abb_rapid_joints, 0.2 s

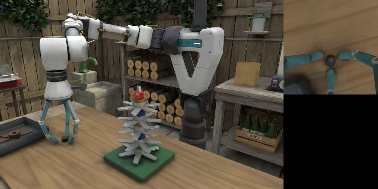R joints 109 36 -110 104 99 -77 18, 606 -134 23, 0 0 -100, 68 73 0, 39, tips 0 -26 199, 23 13 199, -22 13 199. Torso joints 294. Base. Camera 873 512 376, -67 -68 -29, -71 70 -1
MoveAbsJ [109.3,35.9,-109.8,104.0,98.6,-76.7,17.8], vmax, fine, tool0;
g_MoveTo 39.4;
Set_thumb [0.0,-26.4,199.4];
Set_index [22.6,12.7,199.1];
Set_middle [-22.3,13.3,199.2];
Set_torso [293.8];
Set_base [0.0,0.0,0.0];

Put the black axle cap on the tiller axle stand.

MoveAbsJ [109.2,35.9,-109.8,103.9,98.7,-76.8,17.7], vmax, fine, tool0;
g_MoveTo 22.9;
Set_thumb [0.0,-16.3,199.4];
Set_index [14.1,8.2,199.1];
Set_middle [-13.8,8.3,199.2];
Set_base [-0.1,0.0,0.0];
